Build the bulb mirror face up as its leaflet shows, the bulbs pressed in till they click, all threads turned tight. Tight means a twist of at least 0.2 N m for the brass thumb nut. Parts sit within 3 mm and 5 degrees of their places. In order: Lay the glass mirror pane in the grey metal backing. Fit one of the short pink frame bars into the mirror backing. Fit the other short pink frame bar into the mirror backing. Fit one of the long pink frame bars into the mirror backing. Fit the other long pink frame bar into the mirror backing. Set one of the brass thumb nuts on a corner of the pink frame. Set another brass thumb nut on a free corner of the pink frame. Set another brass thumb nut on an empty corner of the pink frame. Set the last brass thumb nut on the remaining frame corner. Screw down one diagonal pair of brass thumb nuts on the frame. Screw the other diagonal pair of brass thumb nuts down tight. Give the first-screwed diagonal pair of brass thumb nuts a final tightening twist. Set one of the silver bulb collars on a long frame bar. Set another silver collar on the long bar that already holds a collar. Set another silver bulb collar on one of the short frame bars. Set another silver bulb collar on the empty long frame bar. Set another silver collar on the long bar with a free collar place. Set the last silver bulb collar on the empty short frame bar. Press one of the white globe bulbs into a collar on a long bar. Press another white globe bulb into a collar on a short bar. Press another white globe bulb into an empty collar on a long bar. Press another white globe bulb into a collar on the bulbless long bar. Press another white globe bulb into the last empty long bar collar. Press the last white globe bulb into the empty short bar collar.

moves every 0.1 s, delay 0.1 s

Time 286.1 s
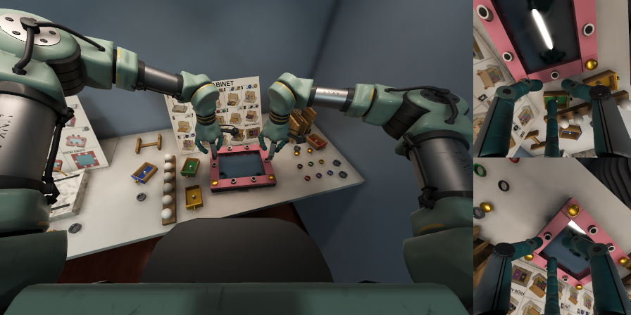C550 R531612351500600500405500468036t500474647i523513647m477513647e592547316 L474613353500600500536500407036t500526647i522487646m477487647e421522318 E500550

R503496472500476500500 L497495523500476500500
R503497472500476500500 L497496523500476500500
R503500472500476499500 L497497523501476500500
R503504474500476499500 L497498522501476500500
R502510478500477500500 L496501522501477501500
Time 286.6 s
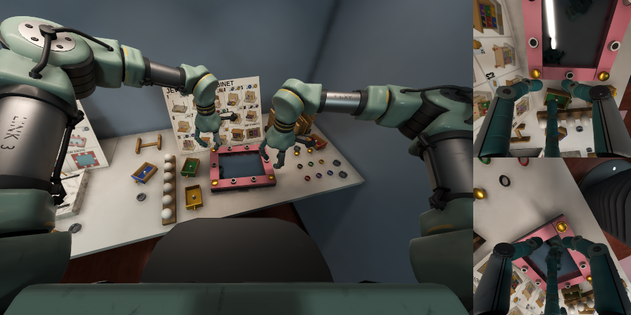C550 R532611339500600501423501436036t500474647i523513647m477513647e597545313 L473612364500600500567500426036t500526647i522487646m477487647e425524320 E500550

R501517485499484500500 L496505520500477500500
R501521492 L497510517500478500500
R500517496 L499516511500484500500
R499509499500499500500 L499520505
R499502499 L499516501
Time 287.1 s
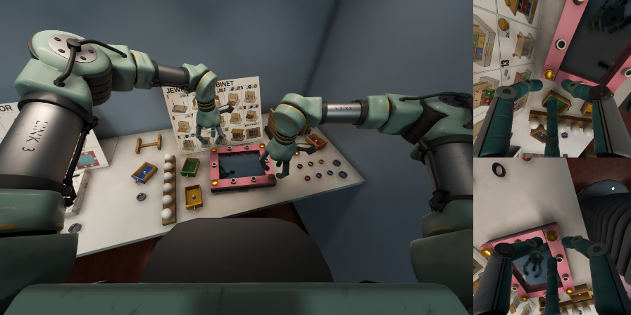C550 R533618334500600500436500423036t500474647i523513647m477513647e598549312 L472615371500600499586500448036t500526647i522487646m477487647e428530322 E500550

L499509499501499500500
hold
hold
hold
R499512499 L499511499
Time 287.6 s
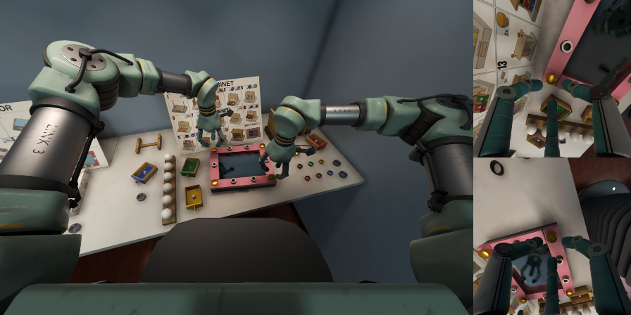C550 R532618334500600500436500423036t500474647i523513647m477513647e598549312 L472619372500600500586500450036t500526647i522487646m477487647e429531323 E500550

R498523499 L499523499
R498528499 L499528499
R498524500 L499525500e502525504
R499519499 L499519500
R499516498 L499515499
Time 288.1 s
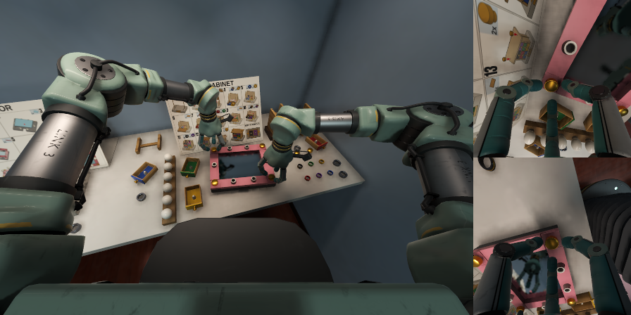C550 R532626334500600500436500423036t500474647i523513647m477513647e597554313 L472626372500600500586500450036t500526647i522487646m477487647e429537324 E500550

R500511498 L500510498
hold
R500501499
hold
Lt500501500
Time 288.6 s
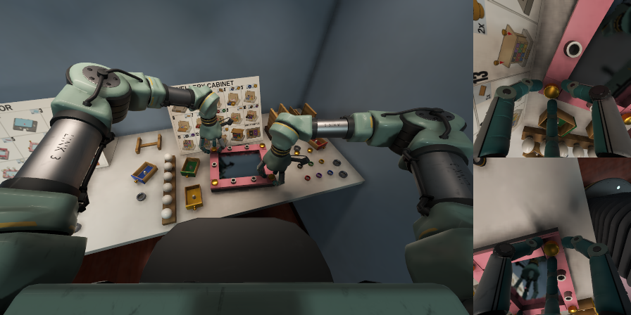C550 R532630335500600500436500423036t500474647i523513647m478513646e597556313 L472630372500600500586500450036t500525647i522487646m477487647e429540325 E500550

hold
R500500499
R500499499 L499499499
R500498499500491500500t500499500 L499498499500490500500t500502501
R500498500500474500500 L499498499500473500500
R500498500500467500500t500505500i495497500m504497500 L500498498500465500500t500496501i497502501m505503500
R500498499500473500500t500505500m504498500 L500499498500472500500t500495500
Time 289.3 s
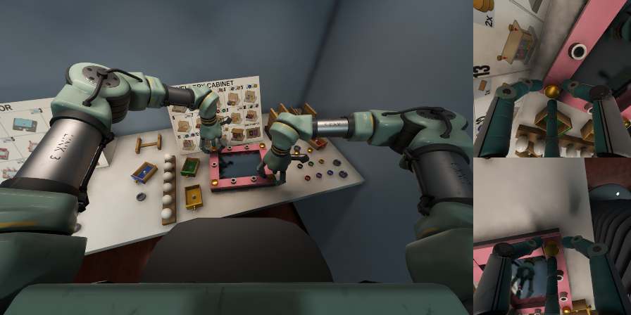C550 R532630335500600500448500415036t500474647i522513647m478513646e597556313 L472630372500600500593500463036t500526647i522487646m477487647e429540324 E500550

R500498499500485499500t500505500m504498500 L500499498500484500500t500494500i496503500m502502500
R500499499500493500500t500505500i500499499m504498500 L500499498500493500500t500494500i495503500m499502499
Rt500505500m504498500 Lt500495500i495503500
Rt500500499i501498499m504498500 Lt500497499i496503498m505506498
R499499499500513500500t500499500m504497500 L500500498500513500500t500493496i489507494m512508495
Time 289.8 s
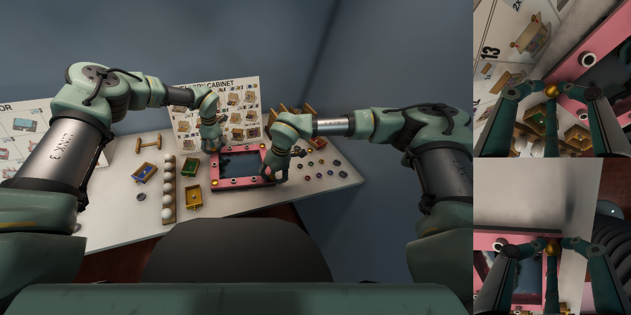C550 R532630335500600500465500406025t500481647i520513647m483510647e597554313 L472630372500600500599500483028t500519648i519488648m479487647e429540324 E500550

R499499498500535500500t500505498i494496498m506496497 L500500498500535500500t500488493i484511490m517510492
R499499499500556499500t500511496i488493495m511493494 L499499498500556500500i485509491m514509492
R500499499500568499500t500509497i491495496m508494495 L500498498500568500500t500493497i492506496m508505496
R501499498500573500500t500507497i495497498m505494496 L500498498500573500500
R501499498501574500500t500508497i493497497m506492496 L500498498500574500500i494507497
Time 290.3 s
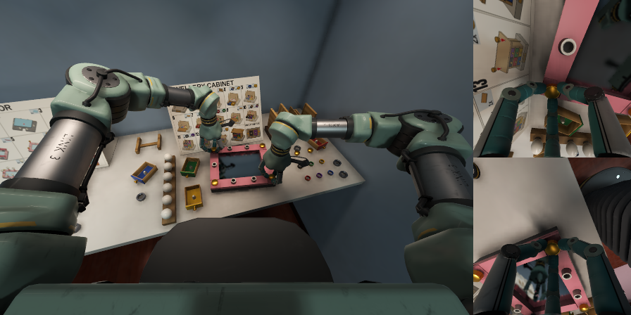C550 R532630335500600500420500440020t500482646i517510645m487511646e597558312 L472630372500600500573500432020t500518646i515489645m484492645e429540324 E500550

R500499498501575500500t500510496i492496496m507491495 L500498498500575500500i494508496m509504496
R500498498500574500500t500511495i490495495m509489493 L499498498500574500500
R500498498500562500500t500512495i489494495m511488493 L499498498500562500500t500492496i494509495m511504495
R500498498500540500500t500513494i487493494m512487492 L499498498500540500500i494510496m511503495
Ri487494494 L499498498500520500500t500491495i494512495m514503494
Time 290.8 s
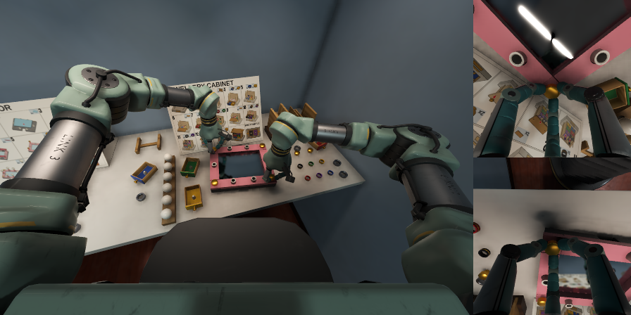C550 R532630335500600500405500533019t500483646i516509645m487511646e598566311 L472630372500600500485500401020t500518646i513488645m483493645e428541324 E500550

Rm511486492 L499498498t500490495i493514494m516503493
R499498498500502500500 Lt500489495i492515494m517503493
Li493516494
Rm510485492
Rt500510495i490496495m508489494 L499498498500500500500t500492497i492508496m512503495
R499498497500498500500t500503499i496499499m503496499 L499498498500498500500t500497499i498504499m504501499
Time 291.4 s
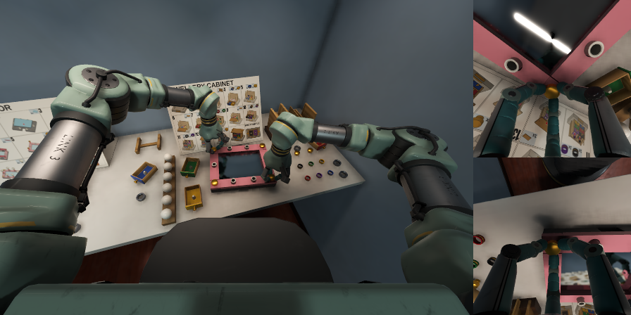C550 R532630335500600500410500543019t500483646i517509645m487511646e598568310 L472630372500600500475500403020t500518646i514488645m483493645e428541324 E500550

R499498497500496500500t500499500i501500500m499500500 L499498498500497500500t500501500i501500500m499500500
R499498498500494500500t500498500i502501500m498501500 L499498498500495500500t500502500i502500500m498499500
R499497498500491500500t500497500i503502500m497501500 L499497498500492500500t500503500i503499500m498498500
R499497499500480500500t500496500i504502500m497501499 L500497498500478500500t500503500i503499500m497498500
R499498499500466500500t500495500m494501500 L500498499500462500500
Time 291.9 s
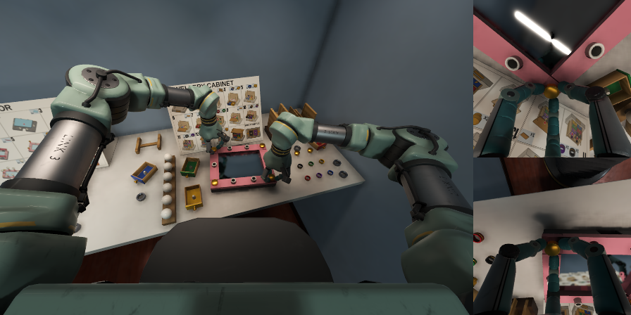C550 R532630334500600500407500538025t500480647i518510645m485513647e598567311 L472630372500600500480500402025t500520646i515485646m481492646e428541324 E500550

R499499499500456500500t500496500i502501501m495500500 L500498499501449500500t500502500i502500500m499499500
R499499499500451500500i501501501 L500499499501443500500t500502500i503501500m499498500
R500498499500450500500m498500500e497483504 L500499499500442500500t500503500i504502500m499497500
R500498499500452500500t500504500i497499500m503497500 L499499499500444500500t500497501i499505501m503499501
R500499499500464500500t500505500i496498500 L499499498500458500500
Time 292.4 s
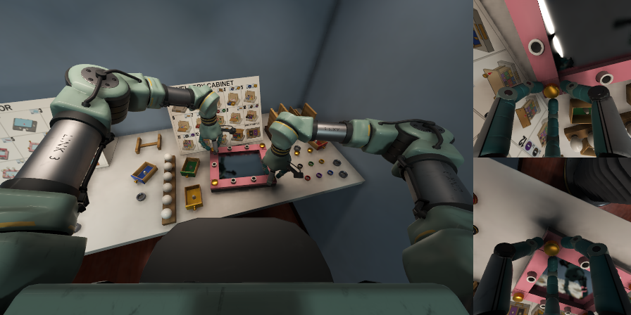C550 R532630334500600500403500477034t500475647i522512646m479513646e598561312 L472630372500600500549500413032t500524646i520487646m479489646e428541324 E500550

R500500499500479500500t500505500i496498500 L499500498500475500500t500495500
R500500499500490500500t500505500i496498500m504498500 L499500498500488500500t500494500i495503500m504502500
Rt500505500i496498500m504498500 Lt500494500i499501500m504502500
Rt500501500i496498500m504498500 Lt500499500i499500499m504502500
R499499499500504500500t500504498i496498498m504497498 L499500499500504500500t500496498i493504497m505503498
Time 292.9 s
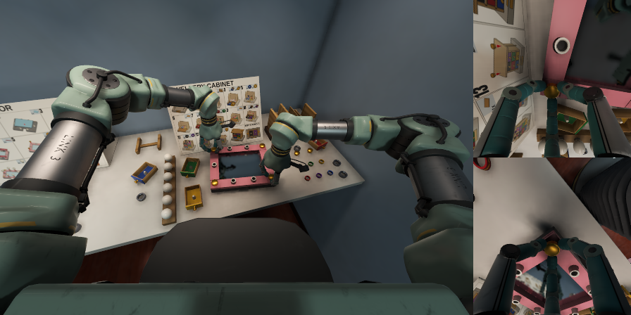C550 R532630335500600500412500452023t500482647i517510647m483510647e598560312 L472630372500600500573500432023t500518647i518490648m483490647e428541324 E500550

R499499499500520500500t500511495i488492493m513492493 L499500499500521500500t500488494i483509491m513508492
R499499499500539500500t500518491i480488487m521488487 L500499499500539500500t500485492i480511489m516510490
R499499499500553500500t500520489i477487485m523486484 L500499499500553500500t500484492i481512489m517510490
R500499498500560500500i477489486m520485486 L499499498500559500500t500484492i482515488m519509489
R500498498500562500500t500519490i475491486m518483487 L498499498501562500500t500482491i482518487m524508487
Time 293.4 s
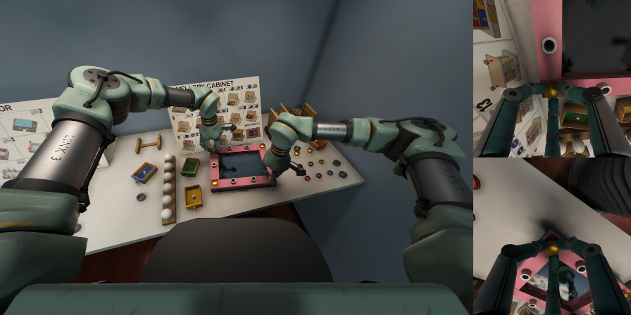C550 R532630335500600500400500490019t500483646i517506646m488512645e598564311 L472630372500600499541500409019t500517646i513488646m482494646e428541324 E500550

R499498497500559500500m516481487 L497499498501560500500t500481490i483519487m528507485
R498498497500544500500i473493485 L497498499501544500500i484520487m529504485
L498498499500525500500i484523486m528500486
Ri474498486m516479486 Li486526486m528497487
Ri475500487m516478486 Li487528485m528496487
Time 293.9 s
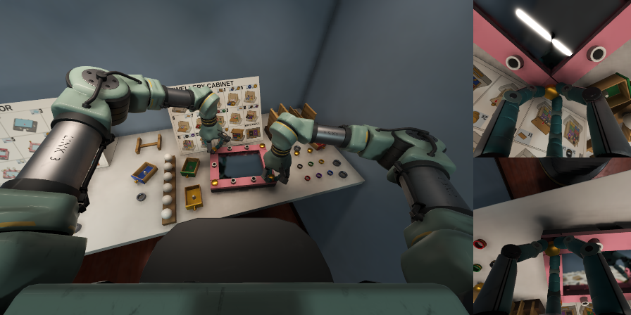C550 R532630334500600500414500550018t500484646i516502645m488513645e598569310 L472630372500600500480500402018t500515646i510485646m483500645e428542324 E500550

Ri474501487m515477486 Lt499482490i487529485m528495487
Lt499482490i487530485m528494487
Rt500510496i487499494m510489494 L500498499500500500500t500490495i490513493m514501494
R499498500500498500500t500501500i500499500m501500500 L500498499500498500500t500499500i499500500m500501500
R499498500500496500500t500499500i501501500m499501500 L500498499500496500500t500501500i501499500m499499500
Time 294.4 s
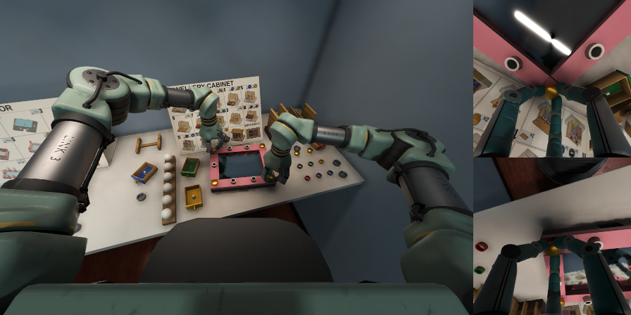C550 R532630334500600500414500551019t500483646i517502645m488513646e598569310 L472630372500600500480500402019t500516646i510485646m483500645e428542324 E500550

R499497499500494500500t500498500i502502500m497501500 L499497499501495500500t500502500i503499500m498498500
R499497499500485500500t500497499i502503499m496501499 L499497499501486500500t500503500i504499500m498497500e504499501
R500498499500471500500t500494499i504506500m494501500 L499498499500471500500t500507499i507499500m496493500
R500498499500457500500t500494500i503507501m494499501 L499498499500456500500t500508500i507501501m497491501
R500499499500449500500t500496500i502507501m495498501 L500499498500447500500t500505500i506503501m498492501
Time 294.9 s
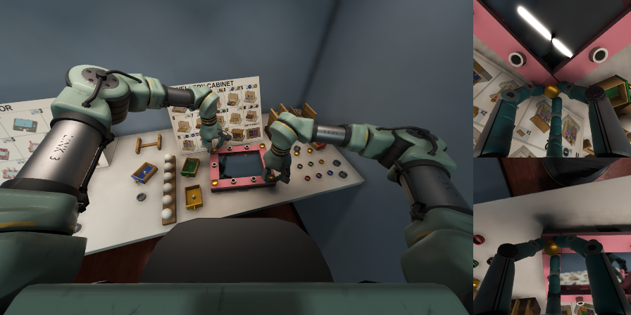C550 R532630335500600500405500532029t500477646i521506645m483515645e598567311 L472630372500600500500500400029t500522646i516483646m478496645e428541324 E500550

R500499499500445500500i501505501 L500499498500445500500i504503500m500494501
R500498499500444500500i500503501m498499500e499481504 L500499498500444500500i503502500
R500499499500453500500t500504501i496500501m503497501 L499499498500453500500t500495500i497504500m505500500
R500499499500469500500 L499500498500468500500i497503500
R499500499500484500500t500504500i495498500 L499500498500483500500t500495500i496503500m504502500
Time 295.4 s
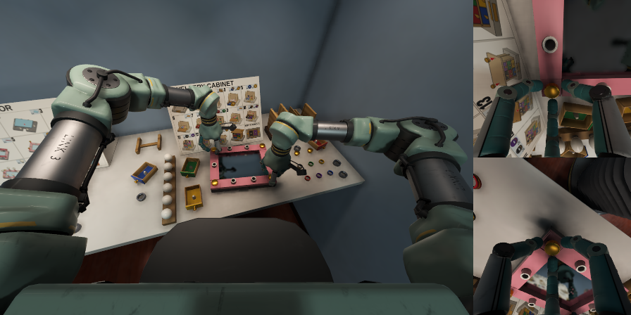C550 R532630335500600500406500467033t500475646i521512647m479513646e598561312 L472630372500600500562500421033t500525646i521487647m479488646e428541324 E500550

R499499499500493500500t500506500i495497500m505497500 L499500499500492500500t500495500i496503500m504502500
Rt500506500i495497500m505497500 L500499499t500495500i496503500m504502500
R500499499t500505500i499499500m505497500 L500499499500500500500t500495500i501500500m504502500
R500499499501511500500t500505498i494496497m506496497 L500499498500512500500t500496498i494503497m505503497
R500500499500530500500t500513493i483490490m517490490 L499499499500530500500t500488494i484510491m516509491
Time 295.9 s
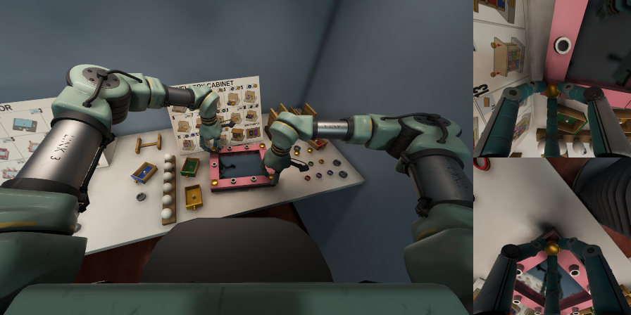C550 R532630335500600500411500453022t500481648i517510648m484510648e598559312 L472630372500600500574500432022t500518647i517490647m484490647e428541324 E500550

R500500499500547500500t500520488i474485483m525485482 L499499499500547500500t500485491i479513487m520512487
R500499499500557500500t500516492i478489487m520487487 L500499499500557500500t500485492i481513488m519510488
R500498498500561499500t500516492i476491486m518484487 L499498498500561500500t500484492i482515488m521509488
R499498498500562499500t500518491i471492484m518480485 L498498498500562500500t500482491i483519487m526508486
R499498498500552500500t500520489i469492482m518476483 L497498498500552500500t500480489i484524485m530507483
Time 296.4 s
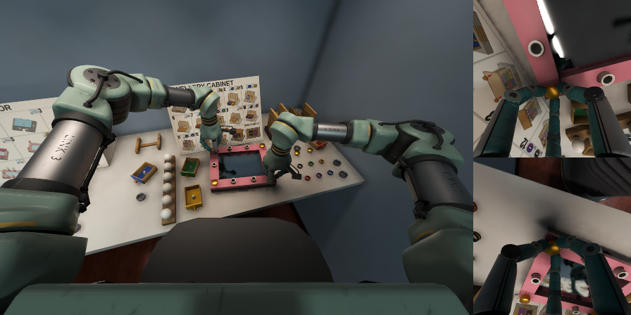C550 R532630335500600500400500508019t500483646i518505646m491514646e598565311 L472630372500600499525500403020t500517646i510486645m482496646e428541324 E500550

R499498498500534500500t500521488i467493480m517473482 L499498498501534499500t500479488i484527483m529504483
Ri470497483m517470482 Li484529483m528500485
R500498501501506500500i471500484m516469481 Li485531482m528498485
Ri471501485m515467481 L501498499500502500500i486532482m529497485
Rt501521488i471502485m514466481 Lt499480489i486533482m529496486
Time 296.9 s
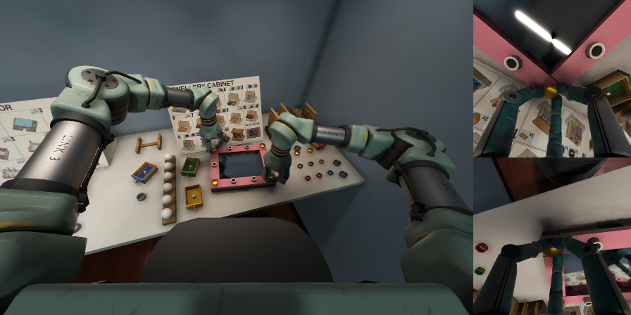C550 R532630334500600499415501553017t500484646i514500645m492516645e598569311 L472630372500600500479500402017t500516645i509484645m485501644e428541324 E500550

Rt501521488i471503485m514465480 Lt499480489i487534482m529494486
R501497501t501521488i471504485m513464480 Lt499480488i487535481
Rt501516492i477501489m511471486 Lt499485492i488528486m523497489
R501497501501498500500t500506497i493500497m506491496 L501498499500499500500t500495498i494508497m507500498
R501497501501496500500t500499500i501500500m500501500 L500497498500497500500t500501500i500499500m499500500
R501497501500495500500t500498500i502501500m498501500 L500497498500495501500t500502500i502499500m499498500
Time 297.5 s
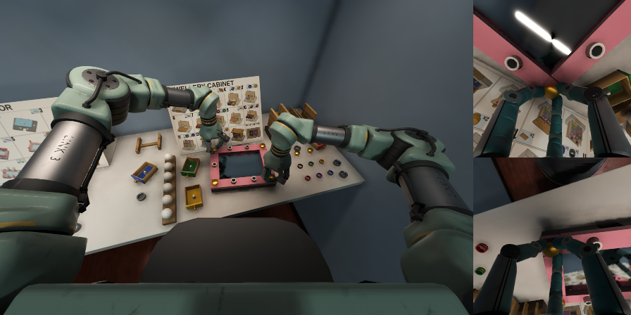C550 R532630334500600500415500552018t500482646i515501645m492517646e598569311 L472630372500600500480500402019t500517646i509484645m483501645e428541324 E500550

R501496501500490500500t500497500i502502500m497501500 L500496499500491501500t500503500i504499500m499497500
R500496500500473500500t500496500i502502500m496501500 L500497499500473500500t500503500i504499500m498497500e506498501
R500497500500456500500t500493500i505508500m490501500 L500497499500457500500t500506500i508501500m494492500
R500498499500459500500t500495500i506509500m490497501 L499498498500460500500i508503501m493491501
R500499499500474500500i504509501m491496501 L499499498500474500500i507503501m497491501
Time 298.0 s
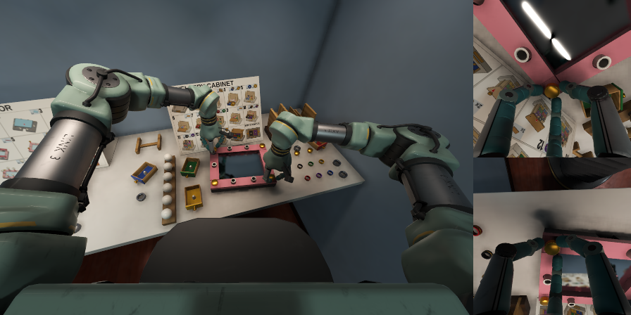C550 R532630335500600500401500517033t500475646i522508645m483518646e598565311 L472630372500600500517500401032t500524646i518484646m477494645e429540324 E500550

Ri501505501m495496501 Lt500502501i504503501m500494501
R499499499500497500500
Rm499499500 Li502501501
Ri499500500m499499500 Li501500500
hold
R500491498 L500491498
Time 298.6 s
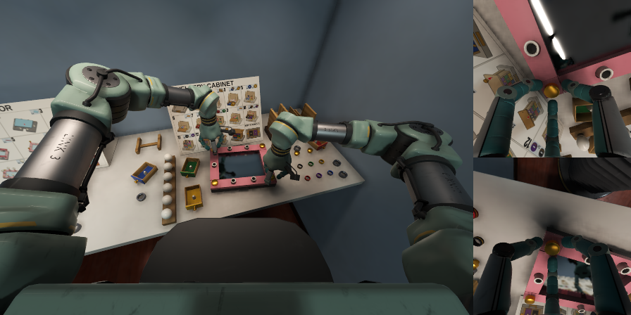C550 R532630335500600500400500508036t500474646i523513646m478513647e598565311 L472630372500600500526500403036t500526647i522487647m477488646e429540324 E500550

R500477498 L500477498m501499500
R503467503500496500500 L495467495500496500500
R509467510501489500500 L488467489500489500500
R516475518501482499500t500495500i504503500m496502500 L479476483500482500500t500505500i505498500m496498500
R522484524501478499500 L473485478500477500500
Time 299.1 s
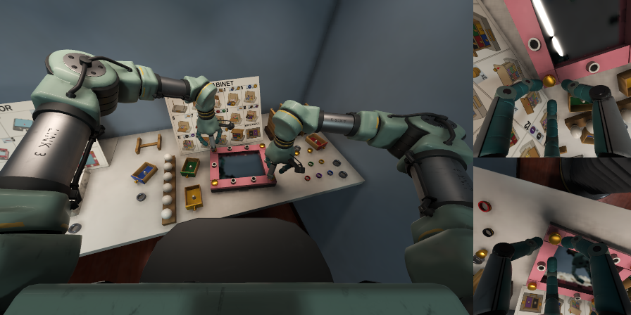C550 R534621336500600500400500501036t500474646i523513646m477513647e599559312 L470621370500600500532500405036t500526647i522487647m478487646e426535323 E500550

R525490528500476499500 L470492476500476500500
R526494530501475499500m498501500 L469495474500475500500
R526496530501475499500 L469497474500476500500
R526497530501475499500 L469497474500475500500
R527498529501476499500 L469498474500475500500e467499486
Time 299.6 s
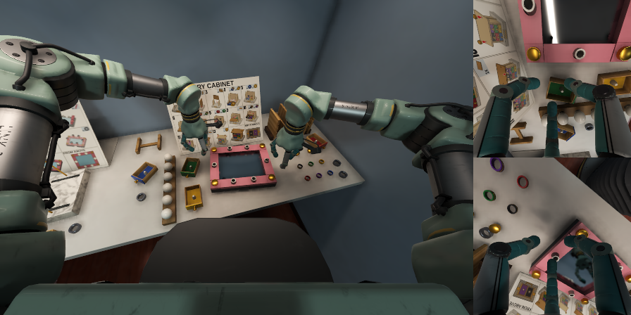C550 R544618348501600501405501468045t500469646i526516646m473515647e602553310 L458618361500600500561500421046t500531647i527485647m474485646e413528318 E500550

R527498530502476499500 L468499474499475500500e464504484
R527498529502476499500 L468499474499475500500e464506483
R526498530502476499500 L469499474499476500500e466504482
R526498530501476499500 L469498474500476500500e468502481
R526499530501475500500 L470498474500476500500e468504480
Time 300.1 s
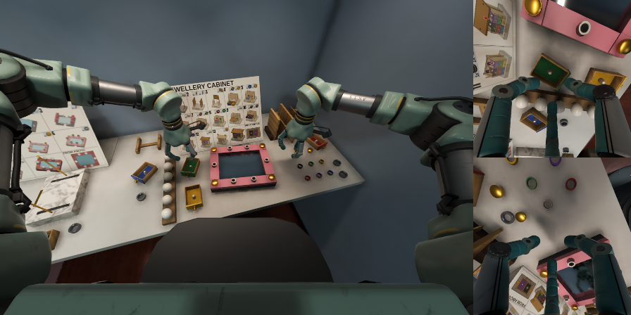C550 R556617362501600503423503437046t500469646i526516646m473515647e604549309 L445618350500600500586500449046t500531647i527485647m474485646e395528309 E500550

R527500529501475500500 L469499474500475500500e467509479
R527500529502475500500 L469499474500475500500e468510478
R527501529502476500500 L469499474500475500500e469510477
R527503530502476500500 L469499474500476500500
R526507528502476500500 L469499474500476500500
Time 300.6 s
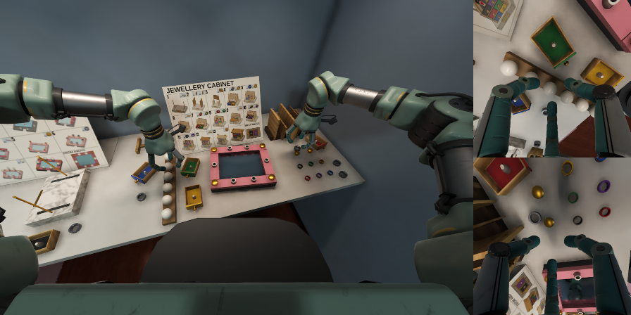C550 R565618373500600505446504416046t500469646i526516646m473515647e603549310 L433618342500600500598500478046t500531647i527485647m474485646e384530302 E500550

R524513526502475499500 L469499474499476500500e472511473
R518519519501479499500 L470499474499475500500e471516471
R511523511 L470499475500475501500
R505520504501494500500 L469500474500475501500
R501513500 L469501474500476501500
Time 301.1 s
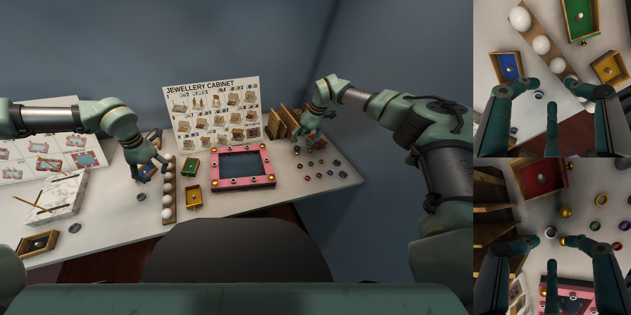C550 R573626382499600505471505404046t500469646i526516646m473515647e598553313 L420618331500600500599500515046t500531647i527485647m474485646e369535287 E500550

R501505499 L470502474500476500500
L470503475500476500500e478516466
L472507476500475500500e481519469
L473513477499475500500
L479519482499479500500
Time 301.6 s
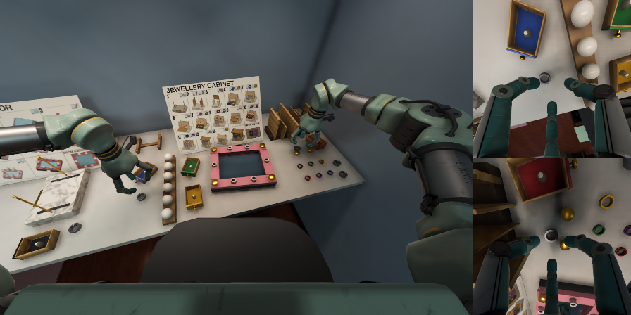C550 R574628382499600506472506404046t500469646i526516646m473515647e598555313 L408621322500600500588500548046t500531647i527485647m474485646e360542273 E500550

L488523489
L495521494
L499513498
hold
hold
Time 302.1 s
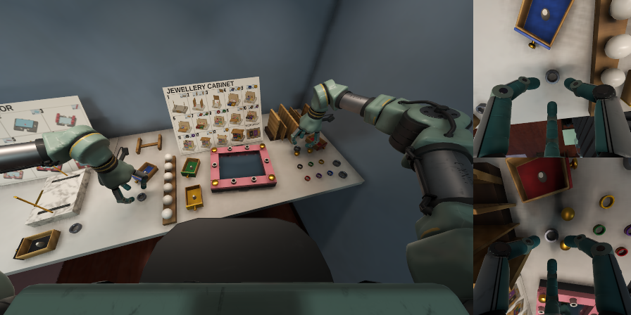C550 R573628382499600506471506404046t500469646i526516646m473515647e598555313 L405629319501600499582500557046t500531647i527485647m474485646e359546270 E500550

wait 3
L501499499
R501499499 L502498500
hold
hold
R501499498
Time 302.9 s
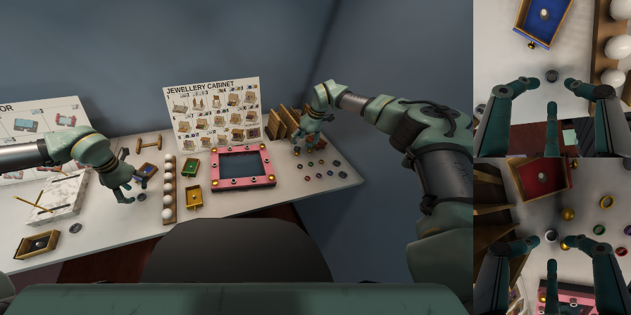C550 R574628382499600506471506404046t500469646i526516646m473515647e598555313 L405629319501600499582500557046t500531647i527485647m474485646e359546271 E500550

hold
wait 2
R501511499 L500511499501500501500
R500522499 L500522500
R500529499 L500528500
R500526499 L500526500
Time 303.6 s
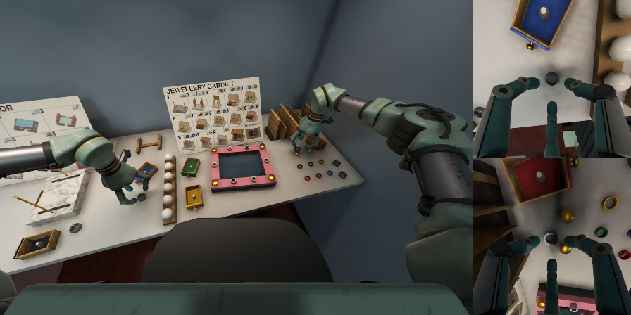C550 R574632382499600506471506404046t500469646i526516646m473515647e598556313 L405633319500600500582500557046t500531647i527485647m474485646e359547272 E500550

R500522499 L500521499
R500517498 L500517499
R500511498500500500500 L501511499
hold
L501501499
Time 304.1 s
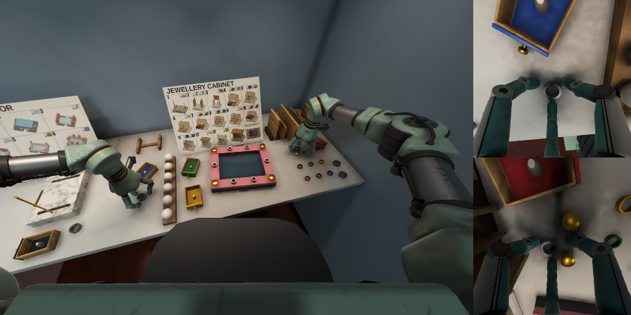C550 R574640382499600506471505404046t500469646i526516646m473515647e596562313 L405641320500600500582500557046t500531647i527484646m474485646e360551274 E500550

hold
Lm499500501
Rt500504501i497498501m504498500 Lt500496500i497502500m503501501
Rm505497500 Lt500495500i496502500m503502500
Rt500505500i496498500 Lt500495500i496502500m504502500
Rt500506500i495497500m505497500 Lt500495500i496502500m504503500
